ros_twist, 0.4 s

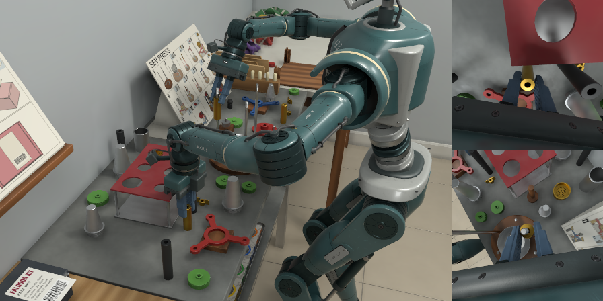R 451 81 195, 9 51 -86, 98 -18 0, 22. L 354 431 63, 0 0 -100, -9 -100 0, 23. Base. Camera -163 1244 828, 38 -76 -53, -89 -45 1

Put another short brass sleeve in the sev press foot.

right_twist: {linear: {x: 0.001, y: -0.001, z: -0.162}, angular: {x: 0.26, y: -0.04, z: 0.00}}
right_gripper: {position: 0.019}
left_twist: {linear: {x: 0.000, y: -0.001, z: 0.000}, angular: {x: 0.00, y: 0.00, z: 0.00}}
left_gripper: {position: 0.018}
cmd_vel: {linear: {x: 0.000, y: 0.000}, angular: {z: 0.000}}
